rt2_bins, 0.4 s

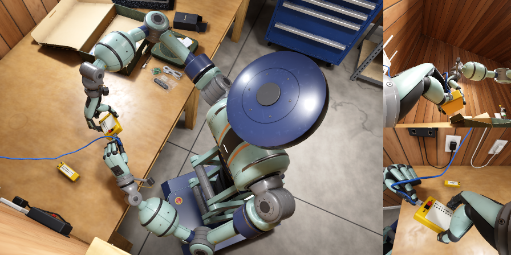R 482 -287 150, -42 20 -88, 89 25 -37, 60, tips 14 9 124, 23 84 125, 7 84 125, -10 43 56. L 467 -189 174, -17 -97 -14, -40 20 -89, 0, tips 15 -37 124, 16 -55 125, 7 -45 63, -10 -43 55. Camera 406 316 1142, -20 -42 -88, -94 35 4

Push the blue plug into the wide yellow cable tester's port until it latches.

0 128 128 128 128 128 128 135 128 128 128 128 128 128 128 128 128 128 128 128 128 130 128 128 129 128 255 128 128 128 128 128 128 128 128 128 128 128 128
